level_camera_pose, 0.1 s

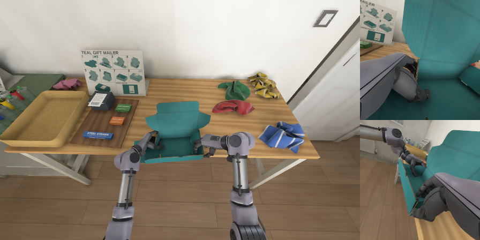R 105 657 305, -30 95 -10, -83 -21 52, 35, tips 15 22 124, 22 68 125, 5 75 126, -11 40 65, -27 38 58. L -105 691 393, 77 59 23, 14 20 -97, 51, tips 20 -17 124, 24 -87 125, 5 -79 125, -11 -40 64, -27 -38 58. Base. Head 0 52. Camera 1529, 0 79 62, 100 0 0
R526664326470595490417479552035t500500500i500500500m500500500r500500500l500500500 L474673348577559523514520403051t500500500i500500500m500500500r500500500l500500500 B500500500 E500500

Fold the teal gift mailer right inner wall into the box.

R526665328479597491409483537003t502521494i499492498m500486496r500500497l500500498 L474674347577559523513520403058t495508500m500503500r500500499
